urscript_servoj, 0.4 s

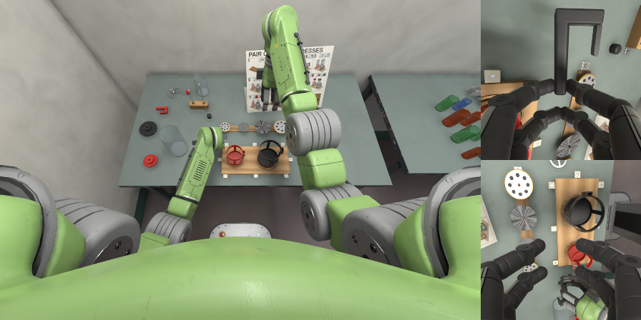R joints -10 24 65 16 117 153 -54, 575 -107 296, -16 -1 -99, -99 0 16, 34, tips 19 -25 147, 18 25 147, -18 25 147, -18 -25 147. L joints -16 -25 49 71 149 78 5, 534 103 97, 50 1 -86, 85 15 50, 7, tips 19 11 146, 18 -13 146, -18 -4 145, -18 5 145. Torso joints 831. Base. Head 0 66. Camera 93 0 854, 40 0 -91, 0 -100 0
servoj([-0.1725, 0.4268, 1.1374, 0.2760, 2.0427, 2.6677, -0.9439]) # right
rq_move(187) # right
set_thumb([0.019, -0.025, 0.147]) # right
set_index([0.018, 0.025, 0.147]) # right
set_middle([-0.018, 0.025, 0.147]) # right
set_ring([-0.018, -0.025, 0.147]) # right
servoj([-0.2858, -0.4300, 0.8523, 1.2317, 2.5961, 1.3544, 0.0844]) # left
rq_move(240) # left
set_thumb([0.019, 0.011, 0.146]) # left
set_index([0.018, -0.013, 0.146]) # left
set_middle([-0.018, -0.004, 0.145]) # left
set_ring([-0.018, 0.005, 0.145]) # left
set_torso([0.831])
set_base([0.000, 0.000, 0.0000])
set_head([0.0003, 1.1519])

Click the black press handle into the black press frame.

servoj([-0.2996, 0.8200, 0.6722, 0.2947, 2.1324, 2.6116, -0.7505]) # right
servoj([-0.4283, -0.5062, 0.8201, 1.3092, 2.4658, 1.0616, -0.1400]) # left
rq_move(255) # left
set_thumb([0.019, -0.015, 0.131]) # left
set_index([0.018, 0.024, 0.123]) # left
set_middle([-0.018, 0.028, 0.121]) # left
set_ring([-0.018, -0.029, 0.121]) # left
set_base([0.000, 0.000, 0.0002])
set_head([0.0007, 1.1504])
